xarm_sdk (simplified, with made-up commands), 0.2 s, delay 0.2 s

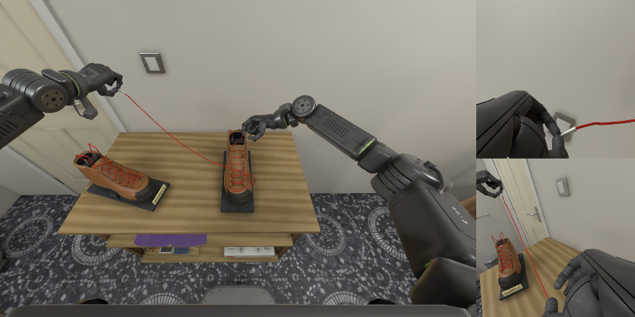R 567 -24 305, -49 63 -60, 82 57 -7, 6, tips 14 26 90, 15 53 92, 5 36 62, -8 34 55, -18 33 50. L 645 371 439, 64 10 -76, -69 51 -52, 0, tips 15 -31 90, 16 -43 92, 6 -37 55, -8 -35 49, -18 -35 44. Base. Head 0 50. Camera 131 1 718, 64 0 -77, 0 -100 0
right.set_servo_cartesian([567.4, -24.4, 305.1, -173.1, -53.0, 119.2])
right.set_gripper_position(61)
right.move_thumb(14.3, 26.0, 90.4)
right.move_index(14.7, 52.8, 92.1)
right.move_middle(5.1, 36.1, 62.1)
right.move_ring(-8.1, 33.6, 55.0)
right.move_little(-17.8, 33.1, 49.9)
left.set_servo_cartesian([644.7, 371.4, 439.3, -145.7, 23.4, -111.3])
left.set_gripper_position(0)
left.move_thumb(14.8, -31.5, 90.2)
left.move_index(16.0, -42.8, 91.5)
left.move_middle(5.8, -37.0, 54.6)
left.move_ring(-8.1, -35.0, 48.8)
left.move_little(-18.3, -34.8, 43.7)
base.move(0.0, 0.0, 0.0)
head.move(0.1, 50.1)

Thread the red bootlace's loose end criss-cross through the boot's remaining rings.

right.set_servo_cartesian([569.2, 4.3, 323.4, -176.8, -60.8, 128.2])
right.move_thumb(14.4, 25.3, 90.4)
right.move_index(14.6, 52.3, 92.1)
right.move_middle(5.1, 36.2, 62.4)
right.move_little(-17.5, 33.1, 49.2)
left.set_servo_cartesian([661.9, 456.4, 509.9, -145.6, 23.5, -111.4])
left.move_thumb(15.4, -35.9, 88.0)
left.move_index(16.8, -38.6, 89.0)
left.move_middle(5.7, -37.0, 54.7)
left.move_ring(-8.2, -34.6, 49.0)
left.move_little(-18.0, -34.5, 43.9)
base.move(0.0, -0.1, 0.0)
head.move(0.0, 50.0)
